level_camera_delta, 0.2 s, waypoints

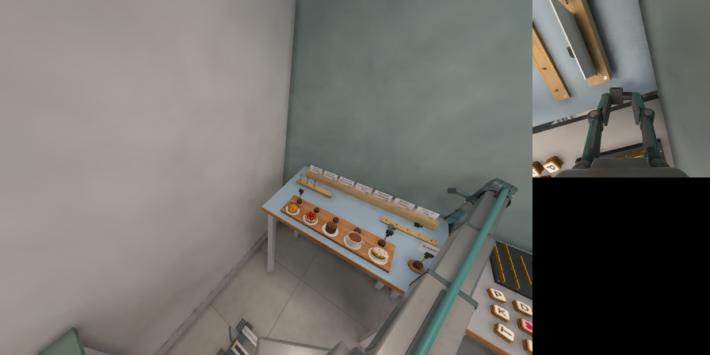R 930 713 573, -10 99 14, 81 0 59, 33. Base. Camera 795, 0 62 78, 100 0 0

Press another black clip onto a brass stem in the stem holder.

R463443501500518500493 B500500500
